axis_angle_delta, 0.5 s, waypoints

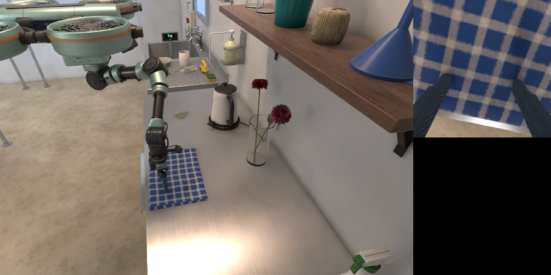R 278 -416 23, 0 0 -100, 16 -99 0, 79. Camera 310 -1120 784, 17 77 -61, 98 -22 -1

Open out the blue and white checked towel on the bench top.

position: 6.7 -5.2 4.9; rotation: 0.26 -0.86 -0.43 9.1; gripper: 6.5
